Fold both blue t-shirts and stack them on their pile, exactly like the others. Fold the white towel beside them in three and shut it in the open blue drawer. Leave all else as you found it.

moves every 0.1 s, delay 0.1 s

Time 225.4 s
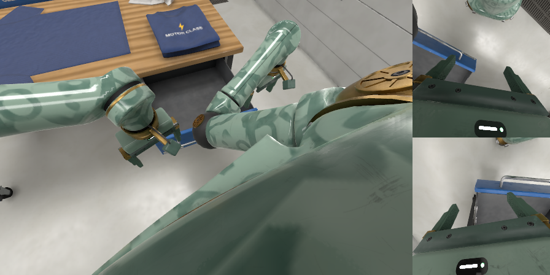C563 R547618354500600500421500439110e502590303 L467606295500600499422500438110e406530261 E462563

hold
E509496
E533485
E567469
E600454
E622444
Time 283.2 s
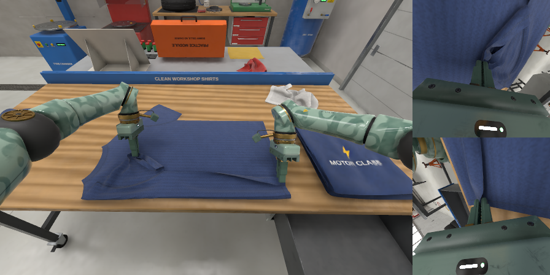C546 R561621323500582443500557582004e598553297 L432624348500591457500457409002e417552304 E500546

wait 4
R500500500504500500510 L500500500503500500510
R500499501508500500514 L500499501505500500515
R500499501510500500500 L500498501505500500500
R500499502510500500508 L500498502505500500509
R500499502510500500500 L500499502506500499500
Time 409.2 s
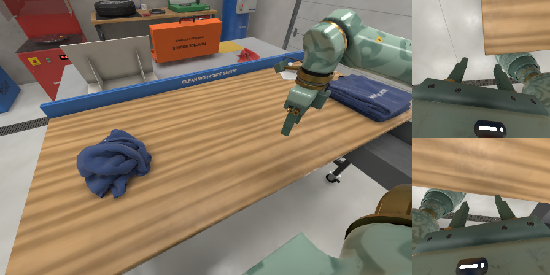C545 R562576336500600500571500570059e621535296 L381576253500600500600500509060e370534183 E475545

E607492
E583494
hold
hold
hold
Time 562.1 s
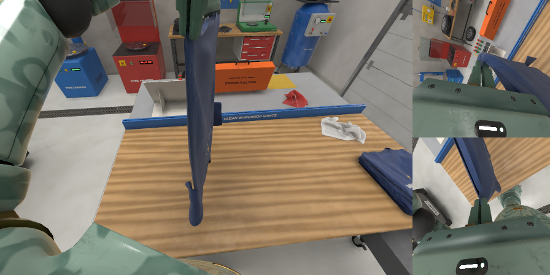C546 R492514317485594530593524473003e562484271 L498525419504558582523579443004e444506324 E518546

hold
hold
hold
hold
hold
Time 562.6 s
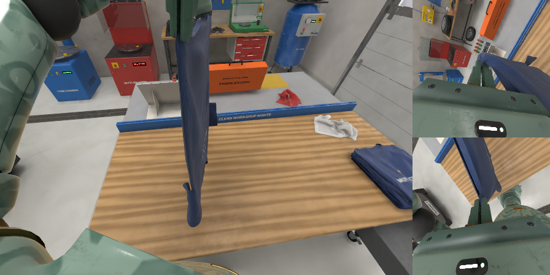C546 R490514316484594530594524474003e562484272 L494526418502558582524579444004e442506323 E517546

hold
hold
hold
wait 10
R500508506501500500500 L499507506502501499500
R500516512502500500500 L499516513504502499500
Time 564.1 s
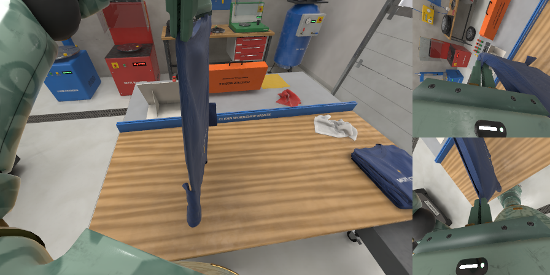C546 R490514316484594530594524474003e562484272 L494526418502558582524579444004e442506323 E517546

R500520515502500500500 L499520517505503499500
R501520515502499500500 L499520517505503498500
R501519515502499500500 L499518516504503498500
R502519513502500500500 L501518514504503498500
R507522507 L507521509503503498500
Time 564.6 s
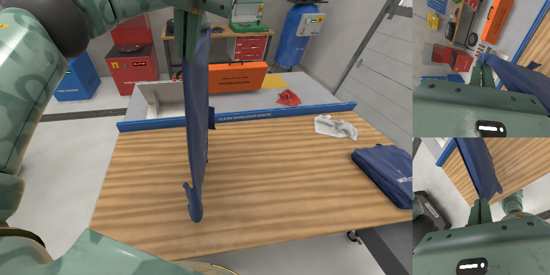C546 R490524324485593533594524476003e563489277 L494536426508552585524582448004e441514326 E517546

R514525502501500500500 L513525504502503498500
R518527500 L518527502501503498500
R519527500 L519527501501503498500
R517527500 L518526501501503497500
R516527500 L516526501501504497500
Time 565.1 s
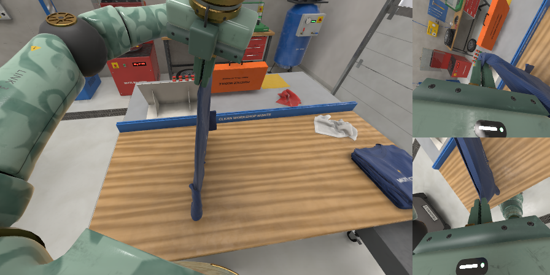C546 R497537327485593534594524476003e571496280 L501549429515549586524582448004e443523328 E517546

R516527499 L516527501501504497500
R517527499 L517527501501503497500
R518526500 L518526501501503498500
R517524500 L517524501501503498500
R510515499 L510515500
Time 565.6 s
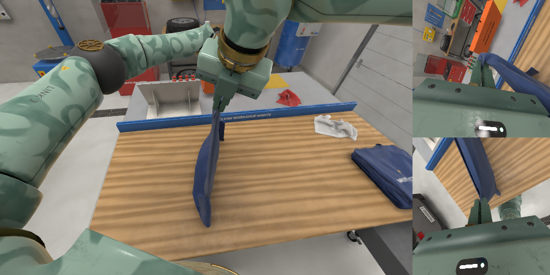C546 R507552328485593535594524476003e582504282 L510564430523548585525581448004e449533329 E517546

hold
hold
L498499500
hold
hold
